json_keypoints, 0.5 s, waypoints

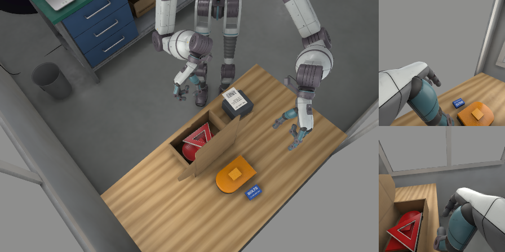R 567 -93 174, 52 26 -82, 45 -89 0, 17, tips 24 32 134, 25 84 136, 9 54 93. L 757 315 263, 38 -44 -81, -86 -48 -15, 60, tips 22 -3 154, 22 -113 155, 9 -54 93. Base. Camera 1172 32 1287, -38 -9 -92, -11 99 -5
{"right": {"points": [505.4, -123.9, 272.2, 559.0, -76.3, 174.2, 575.8, -109.6, 174.3], "thumb": [24.2, 31.7, 133.6], "index": [25.5, 84.2, 135.6], "middle": [8.7, 54.5, 92.6]}, "left": {"points": [711.2, 368.1, 360.2, 722.3, 296.1, 256.7, 791.9, 334.8, 268.6], "thumb": [21.7, -2.6, 153.8], "index": [21.8, -112.6, 154.9], "middle": [8.9, -54.4, 92.5]}, "base": [0.0, 0.0, 0.000]}

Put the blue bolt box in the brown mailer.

{"right": {"points": [505.6, -124.1, 272.2, 559.2, -76.5, 174.2, 576.0, -109.7, 174.3], "thumb": [24.3, 31.7, 133.6], "middle": [8.7, 54.2, 92.4]}, "left": {"points": [828.0, 319.2, 292.6, 806.8, 281.2, 173.5, 887.3, 275.8, 189.2], "thumb": [21.7, -1.6, 153.8], "index": [21.8, -114.6, 154.9], "middle": [7.9, -54.5, 92.5]}, "base": [-0.1, -0.1, 0.000]}
